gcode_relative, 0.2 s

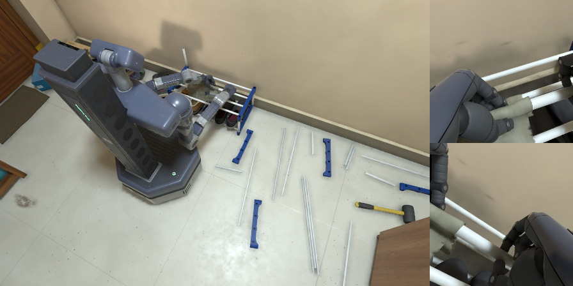R 592 -210 250, 40 5 -92, 92 1 40, 2, tips 19 34 106, 19 57 107, 6 45 63, -10 43 56, -22 42 51. L 586 -95 254, 1 -50 -87, -100 -1 0, 1, tips 16 -36 125, 21 -56 127, 4 -48 124, -12 -47 122, -28 -50 110. Base. Camera -406 -697 1586, 40 26 -88, 46 -89 -5

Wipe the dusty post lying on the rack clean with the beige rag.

T1 G91 G1 X-0.4 Y-19.3 Z0.3 A0.0 B0.0 C0.0 S0.0
T2 G91 G1 X-0.4 Y-1.6 Z0.0 A0.0 B0.0 C0.0 S0.0
